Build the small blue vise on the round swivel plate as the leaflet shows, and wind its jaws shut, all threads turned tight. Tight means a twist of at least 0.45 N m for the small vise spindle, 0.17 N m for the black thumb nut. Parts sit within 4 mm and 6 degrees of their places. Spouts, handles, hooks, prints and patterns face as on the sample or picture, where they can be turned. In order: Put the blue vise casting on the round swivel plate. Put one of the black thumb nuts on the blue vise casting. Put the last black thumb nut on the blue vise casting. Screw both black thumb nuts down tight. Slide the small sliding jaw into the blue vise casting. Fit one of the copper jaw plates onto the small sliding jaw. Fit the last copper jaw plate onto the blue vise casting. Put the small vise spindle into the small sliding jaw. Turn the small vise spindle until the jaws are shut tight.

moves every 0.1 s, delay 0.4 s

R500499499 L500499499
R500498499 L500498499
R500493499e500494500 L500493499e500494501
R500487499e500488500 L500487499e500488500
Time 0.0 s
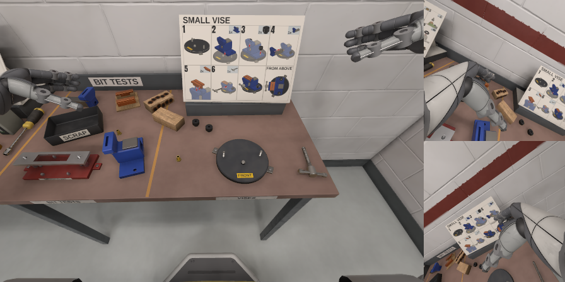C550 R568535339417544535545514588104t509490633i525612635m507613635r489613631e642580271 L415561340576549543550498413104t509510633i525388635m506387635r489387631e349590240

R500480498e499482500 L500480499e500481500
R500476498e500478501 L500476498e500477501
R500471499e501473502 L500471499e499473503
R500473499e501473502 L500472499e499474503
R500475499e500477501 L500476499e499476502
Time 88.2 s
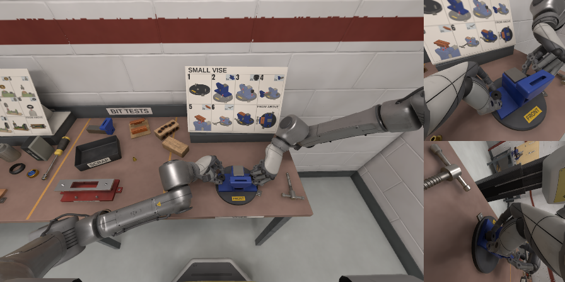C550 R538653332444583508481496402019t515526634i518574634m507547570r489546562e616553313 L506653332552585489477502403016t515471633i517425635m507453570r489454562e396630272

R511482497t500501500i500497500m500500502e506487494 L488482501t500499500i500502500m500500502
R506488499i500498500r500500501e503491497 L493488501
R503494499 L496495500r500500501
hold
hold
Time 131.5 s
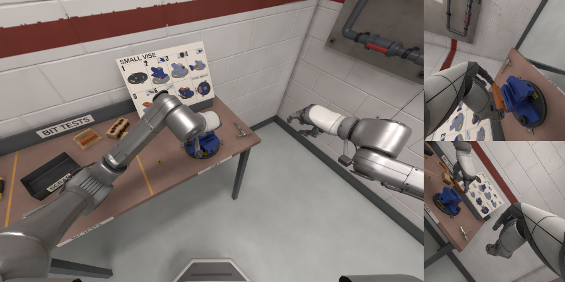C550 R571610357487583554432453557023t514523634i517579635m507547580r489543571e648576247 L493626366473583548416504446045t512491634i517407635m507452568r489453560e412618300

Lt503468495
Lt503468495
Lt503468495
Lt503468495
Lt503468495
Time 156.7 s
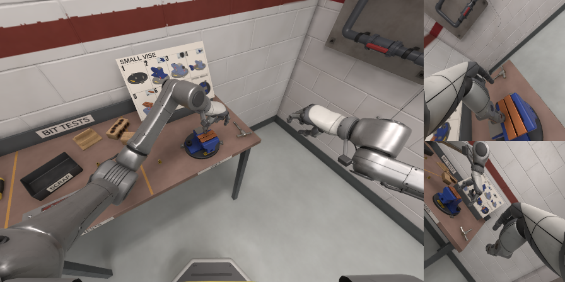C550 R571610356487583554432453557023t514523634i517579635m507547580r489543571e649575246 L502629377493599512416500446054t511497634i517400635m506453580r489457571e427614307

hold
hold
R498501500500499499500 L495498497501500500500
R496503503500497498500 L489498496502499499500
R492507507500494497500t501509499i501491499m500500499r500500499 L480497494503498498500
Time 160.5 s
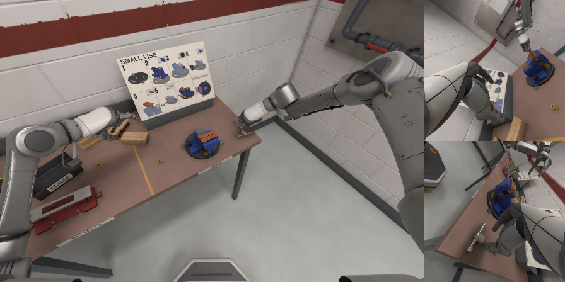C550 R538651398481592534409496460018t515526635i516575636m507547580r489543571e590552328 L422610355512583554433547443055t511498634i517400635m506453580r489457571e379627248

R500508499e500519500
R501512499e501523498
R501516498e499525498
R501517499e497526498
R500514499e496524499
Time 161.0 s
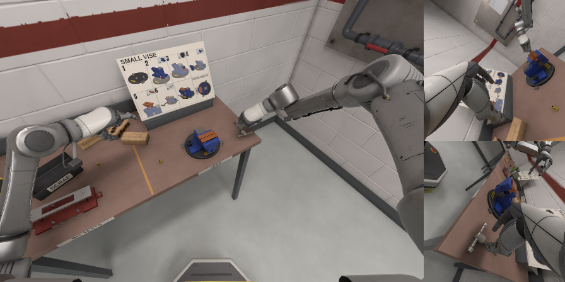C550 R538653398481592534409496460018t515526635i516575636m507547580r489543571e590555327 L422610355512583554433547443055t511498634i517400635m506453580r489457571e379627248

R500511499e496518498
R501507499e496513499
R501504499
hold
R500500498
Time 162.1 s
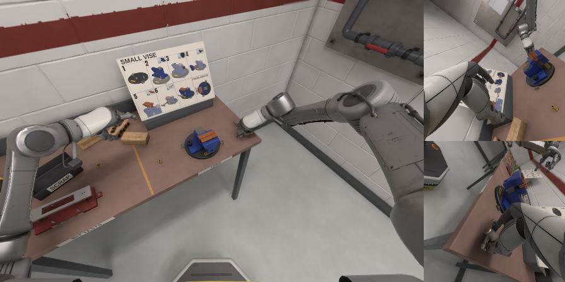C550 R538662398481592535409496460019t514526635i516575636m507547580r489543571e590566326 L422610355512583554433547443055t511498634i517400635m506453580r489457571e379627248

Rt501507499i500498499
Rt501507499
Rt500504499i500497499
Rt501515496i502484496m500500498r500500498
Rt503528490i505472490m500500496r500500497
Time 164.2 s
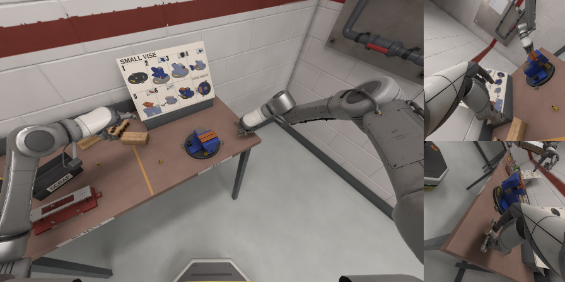C550 R537658397481592534409496460007t516534634i516567636m507548568r489546561e592561326 L422610355512583554433547443055t511498634i517400635m506453580r489457571e379627248

R483471458503498495500t504535485
R482472454503498495500t504535485
R481473453503497495500t504535485i507466483
R481476452504497494500t504535485
R481480451504498494500t504535485
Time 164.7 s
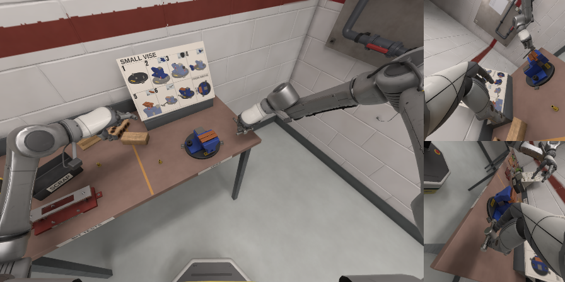C550 R533644385486591538409504458007t516534634i517567636m507548568r489547560e601541322 L422610355512583554433547443055t511498634i517400635m506453580r489457571e379627248

R480485450504498495500t504535485
R480492451503497495500t504535485
R481502453503497494500t504535485
R483512456504498494500t504535485
R486522463504498495500t504535485
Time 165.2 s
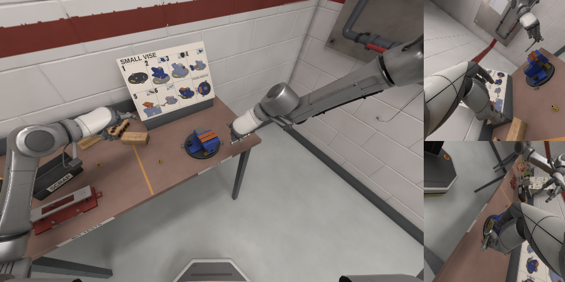C550 R523632361494589545412516456007t516534634i517567635m507548568r489547560e601522319 L422610355512583554433547443055t511498634i517400635m506453580r489457571e379627248

R488529472504498496500t504535485
R491532483503498496500t504535485
R493531492502498497500t504535485
R494523500502499498500t504535485
R495515502t504535485
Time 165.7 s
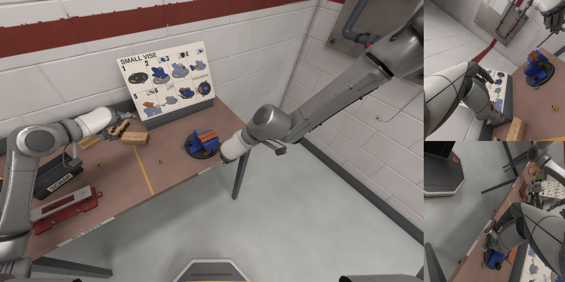C550 R514637341501586551416528454007t516534634i517567635m507548568r489547560e588521325 L423610355512583554433547443055t511498634i517400635m506453580r489457571e379627249

R497507503t504535485
R499503502t504535485
Rt504535485
Rt504535485
Rt504535485
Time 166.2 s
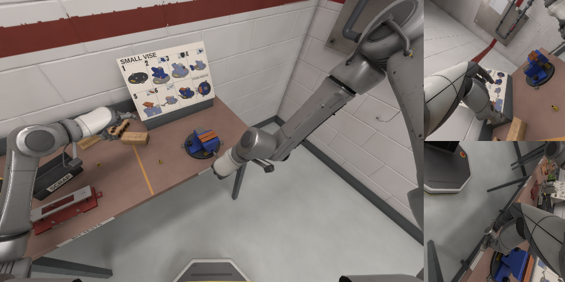C550 R510650339504584554418533454007t516534634i517567635m507548568r489547560e581531329 L423610355512583554433547443055t511498634i517400635m506453580r489457571e379627248

Rt504535485
Rt504534485
R501498500501499500500t504534485
R500498501t504535485
R499499503501499499500t504535485
R499499504t504534485
R498499505500498499500t504534485
R497498506t504535485
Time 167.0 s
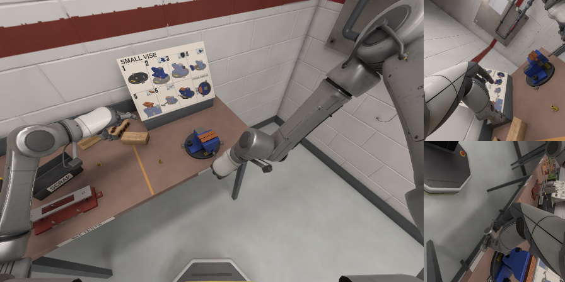C550 R510651340503584555418534453007t516534634i517567635m507548568r489547560e581531329 L422610355512583554433547443055t511498634i517400635m506453580r489457571e379627248

R496498508t504535485
R495498508t503534485
R494498511t503534485
R492498513t503534485
R491499515t503535485
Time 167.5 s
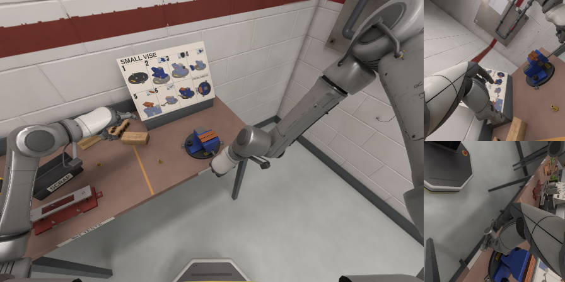C550 R509651343503584555420535452007t516534634i517567635m507548568r489547560e578530330 L423610355512583554433547443055t511498634i517400635m506453580r489457571e379627248

R491499516t503535485
R492498515t503534485
R493498512501500501500t503534485
R495498508500500502500t503534485
R498498505498500504500t503534485
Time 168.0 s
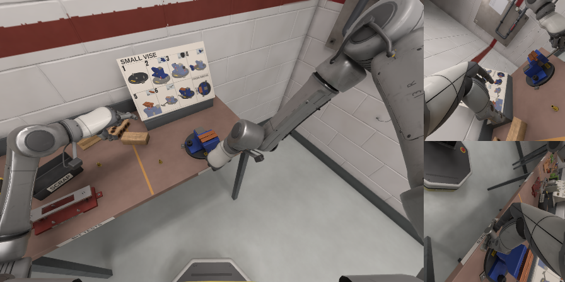C550 R505651349503584555420535452007t516534634i517567635m507548568r489547560e575530331 L423610355512583554433547443055t511498634i517400635m506453580r489457571e379627248

R500498503496500508500t503535485
R501498502494500512500t503535485
R502498503492500515500t503535485
R502498503491500517500t503535485
R503498503491500518500t503535485
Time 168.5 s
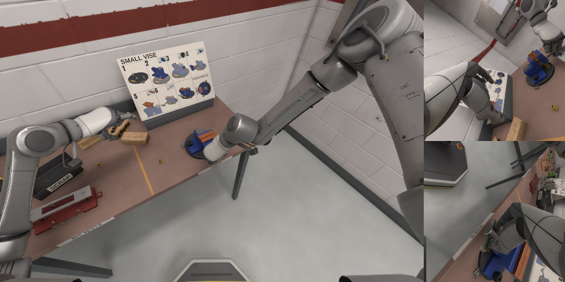C550 R502651355501584554419532451007t516534634i517566635m507548568r489547560e575533331 L423610355512583554433547443055t511498634i517400635m506453580r489457571e379627248

R503499503491500518500t503535485
R503499503491500517500t503535485
R502499503492500516500t503535485
R502499503494500512500t503534485
R501499502496500508500t503534485
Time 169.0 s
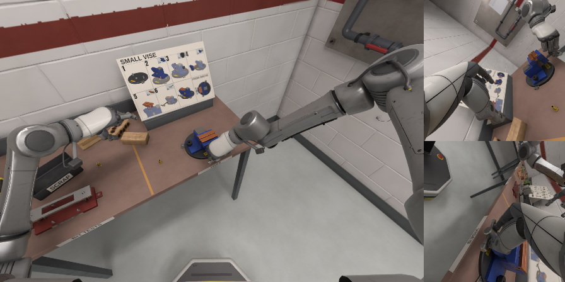C550 R502651355477589540414500449007t516534634i517567635m507548568r489547560e599555324 L422610355512583554433547443055t511498634i517400635m506453580r489457571e379627249

R501498502t503534485
R500498502500500502500t503534485
Rt503534485
Rt503534485
R500499502t502526490i505473489
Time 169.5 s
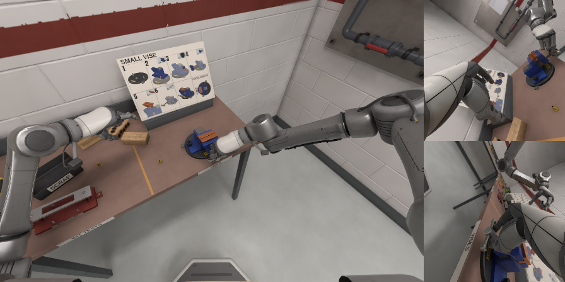C550 R502651356460587530416478450007t516534634i517567635m507548568r489547560e605566319 L422610355512583554433547443055t511498634i517400635m506453580r489457571e379627249

Rt500509497i501490497
R500498501t500499500i500501500
hold
R500497501t500499500
Ri500500499
R501497499t500498500i500502500
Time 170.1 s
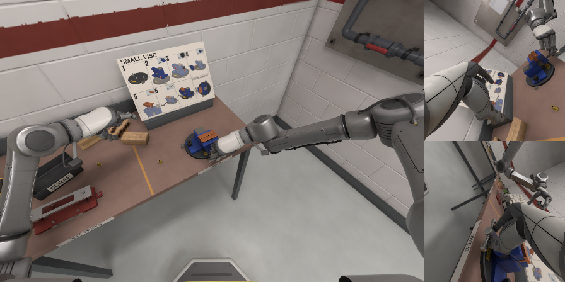C550 R502651356458586529417476450008t516534634i516568636m507548568r489547560e605567318 L422610355512583554433547443055t511498634i517400635m506453580r489457571e379627249

R502497498t499493500i500506500m500499503r500498503
R503496497t499490500i500509500m500500505r500497507
R505493495t499493500i500507500m500498508r500497507
R508488492i500503500m500499508r500499506
R512481488m500500506r500499504
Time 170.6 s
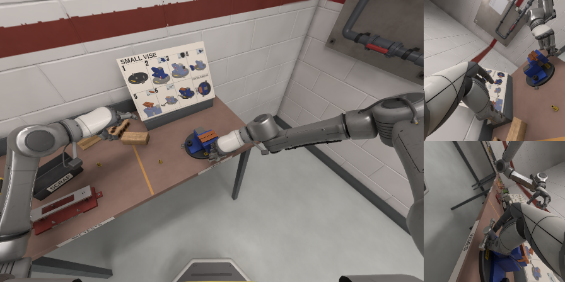C550 R502650356458586530417477450012t515531634i516571635m507548568r489547560e606567318 L422610355512583554433547443055t511498634i517400635m506453580r489457571e379627248

R515476484m500501504r500500503
R516475484r500500502
R515478485
R511485489
R507490493
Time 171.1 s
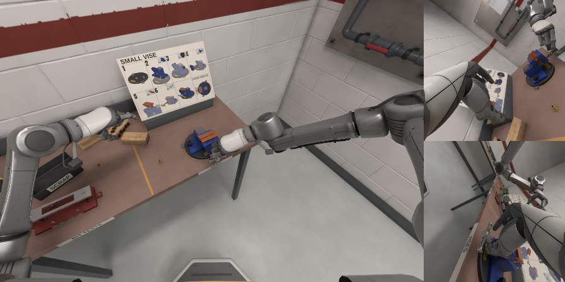C550 R506644352458586530417477450024t514523634i516578636m507547578r489543570e612560315 L422610355512583554433547443055t511498634i517400635m506453580r489457571e379627248

R503495496
hold
hold
hold
Rt500503500i500504500m500500501
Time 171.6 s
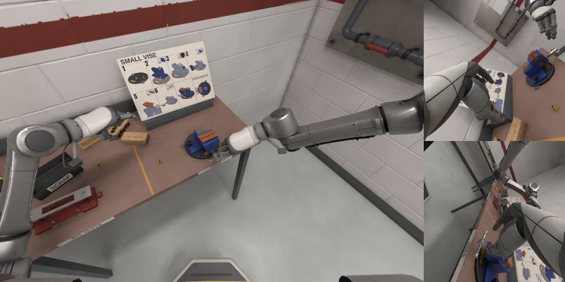C550 R511636347458586530417477450024t514523634i517578636m507547580r489544571e618554311 L422610355512583554433547443055t511498634i517400635m506453580r489457571e379627249

Rt503517500i500518500m499502519r500499507
Rt508545493i503551489m497529548r498508536
Rt513566478i508561478m497585547r495553557
Rt513561470i510552471m499606514r491601533
Rt509540472i509527480m501586480r494601495
Rt504517485i505511490r498560475
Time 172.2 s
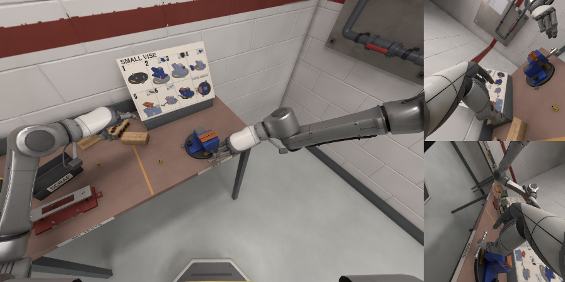C550 R511636347458586529417476450019t517541634i517602635m506551604r490542584e618554311 L422610355512583554433547443055t511498634i517400635m506453580r489457571e379627249

Rt501504495i501499502m500511490r500519485
Rt499493502i493475521m499477516r500495504
Rt496477499i490440532m499422521r502452523
Rt494458490i492414523m501392484r506405505
Rt494454484i497430508m503415451r508405462
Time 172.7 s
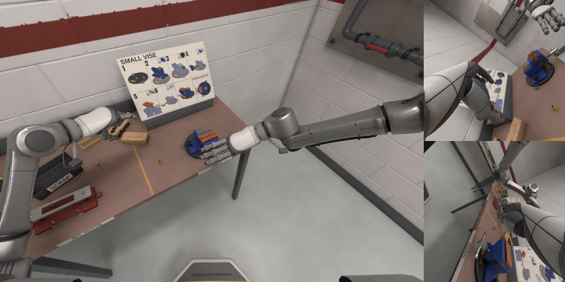C550 R511636347458586529417476450040t530603603i528653607m505665612r481655607e618554311 L422610355512583554433547443055t511498634i517400635m506453580r489457571e379627249

Rt497471484m502463451r506442446
hold
Rt500497498i500496499m501499493
Rt500498499i500497499r500500494
Rt500498499i500496499
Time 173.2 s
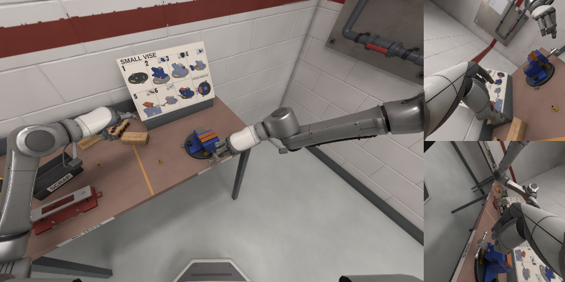C550 R511636347458586529417476450000t523553591i518562637m506548587r489545587e618554311 L422610355512583554433547443055t511498634i517400635m506453580r489457571e379627249

R501500499502501501500t500498499i500496499r500501497
R500502498504502503500t500498499i500497499
R500504497506502505500t500499499
R500506497509503507500
R499507497512504510500
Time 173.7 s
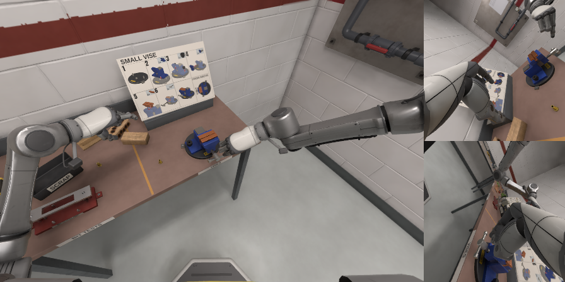C550 R511636347458585530416477450000t523549588i518554635m507547581r489543572e618555311 L422610355512583554433547443055t511498634i517400635m506453580r489457571e379627248

R499509497514505511500
R500510497515506512500
R499510497516506512500
R498510497516506512500
R498510497515506512500
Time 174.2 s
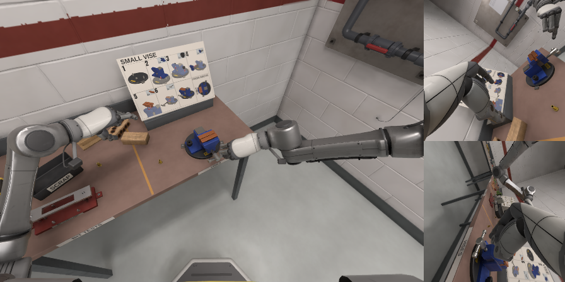C550 R510639347450573546417474451000t522548587i519552634m507547580r489544572e625573300 L422610355512583554433547443055t511498634i517400635m506453580r489457571e379627249

R498511497515506513500
R498511498515505513500
R498511498515505513500
R498509498513504511500
R498508498511504509500
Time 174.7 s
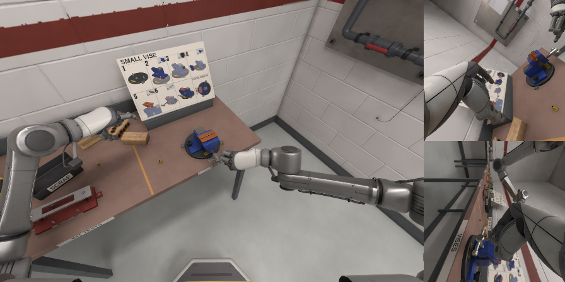C550 R509643347443547567418469452000t522548587i519552634m507547580r489544572e625605277 L422610355512583554433547443055t511498634i517400635m506453580r489457571e379627249

R499505499508503507500
R499504499506502505500
hold
hold
hold
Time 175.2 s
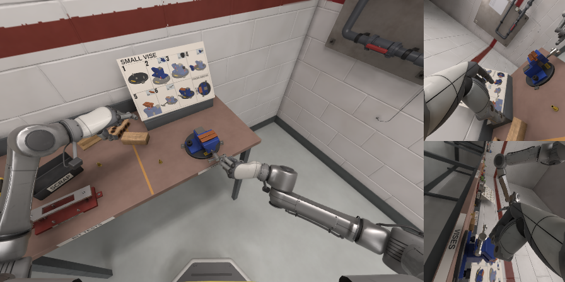C550 R509647347441521578421465450000t522548587i519552634m507547580r489544572e615625259 L422610356512583554433547443055t511498634i517400635m506453580r489457571e379627249

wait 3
R500499499
hold
hold
R498502500
R497506500
R494513500
R492519500
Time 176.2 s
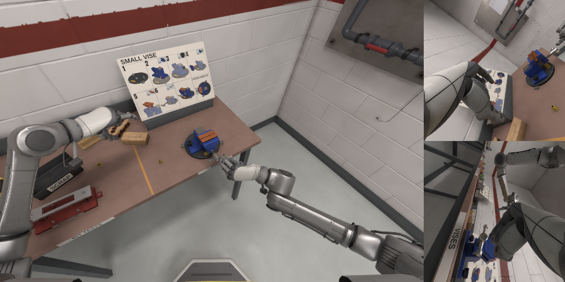C550 R508647347442518579421465450000t522548587i519551634m507547580r489544572e613626258 L422610356512583554433547443055t511498634i517400635m506453580r489457571e379627249

R489521502
R489519505
R489514510
R490507511500500500500
R494502508
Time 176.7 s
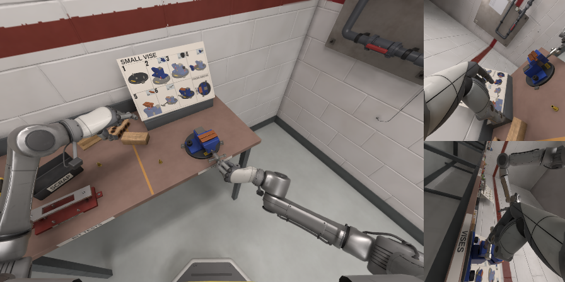C550 R505654347441517579421465449000t522548587i519550634m507547580r489544572e608630258 L422610356512583554433547443055t511498634i517400635m506453580r489457571e379627249

R496499505
R496495500
R494492497
R493485495
R494479496
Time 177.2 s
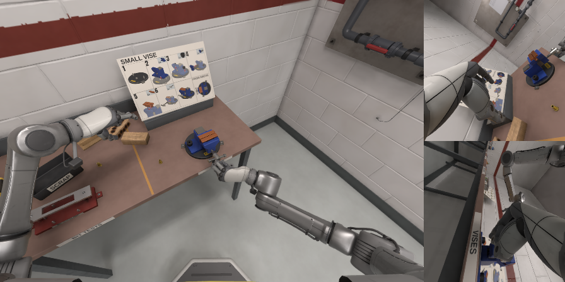C550 R501658352441517579421465449000t522548587i519551634m507547580r489544572e602632262 L422610356512583554433547443055t511498634i517400635m506453580r489457571e379627249

R501472500
R510469506i500501500
R522477512
R529491516i500501500
R529510516
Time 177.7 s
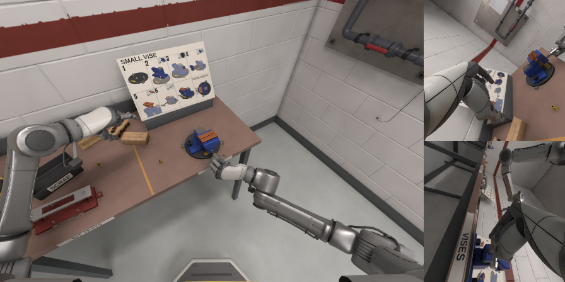C550 R498650351442518579421465450000t522548587i519549634m507547580r489544572e605631263 L422610356512583554433547443055t511498634i517400635m506453580r489457571e379627249

R521525512e499499505
R507534504
R492534495i501494499
R478524487
R470509483i501496499
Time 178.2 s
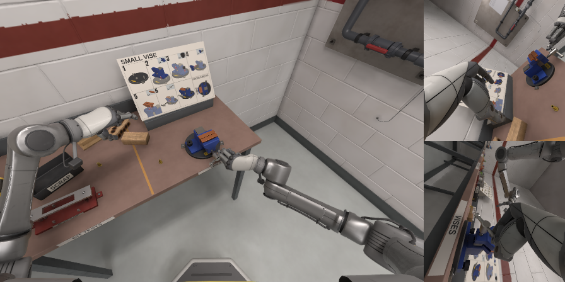C550 R509647358441517579421465449000t522548587i518556636m507547580r489544572e610626266 L422610356512583554433547443055t511498634i517400635m506453580r489457571e379627249

R470490483i500498499
R476475487i500501500
R491466495
R506464504i499507503
R520473512i498507503
